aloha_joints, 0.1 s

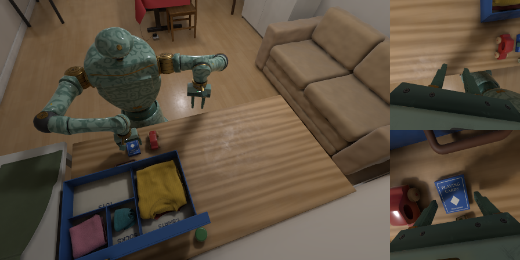R joints 116 24 -98 107 -116 99 50, 503 -61 797, 0 0 -100, 4 -100 0, 87. L joints 126 70 -74 116 156 -135 81, 479 324 980, 15 -8 -99, -34 -94 2, 38. Torso joints 135. Base. Camera 1040 103 1677, -51 20 -84, 31 95 4
[2.194, 1.221, -1.284, 2.033, 2.725, -2.349, 1.408, 0.35, 2.033, 0.413, -1.719, 1.865, -2.030, 1.735, 0.869, 0.79, 0.135, 0.000, 0.000, 0.000]

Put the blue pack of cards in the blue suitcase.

[2.194, 1.222, -1.284, 2.033, 2.725, -2.348, 1.408, 0.35, 2.003, 0.414, -1.729, 1.872, -2.059, 1.705, 0.892, 0.79, 0.135, 0.000, 0.000, 0.000]
